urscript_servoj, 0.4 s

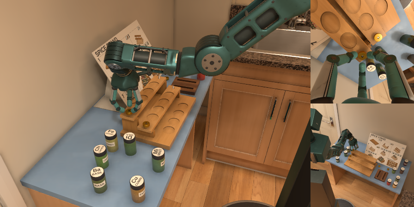R joints 8 38 58 -40 -92 -96, 569 -137 132, 0 0 -100, 7 100 0, 28, tips 0 -23 152, 19 11 152, -19 11 152. Torso joints 829. Base. Camera 446 626 680, 3 -82 -57, -100 -2 -3
servoj([0.1356, 0.6565, 1.0044, -0.6945, -1.6029, -1.6798])
rq_move(207)
set_thumb([0.000, -0.023, 0.152])
set_index([0.019, 0.011, 0.152])
set_middle([-0.019, 0.011, 0.152])
set_torso([0.829])
set_base([0.000, 0.000, 0.0000])

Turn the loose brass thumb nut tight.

servoj([0.1653, 0.5137, 1.2512, -0.5487, -1.3301, -2.2175])
rq_move(201)
set_thumb([0.000, -0.024, 0.152])
set_index([0.020, 0.012, 0.153])
set_middle([-0.021, 0.012, 0.152])
set_base([0.000, 0.000, 0.0002])
